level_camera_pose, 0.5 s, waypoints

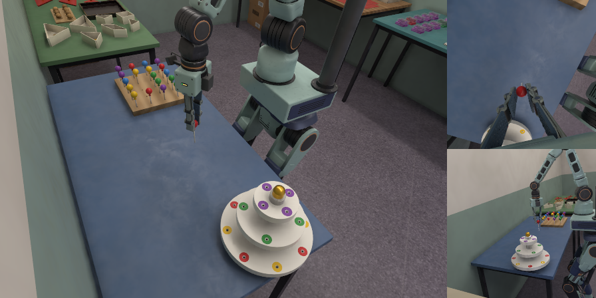R -54 520 639, -1 100 1, 40 0 92, 24. Base. Camera 701, 5 70 71, 100 -7 0
R487630410499600501540500592024 B500500500

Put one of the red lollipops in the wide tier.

R513636370500600500545500589020
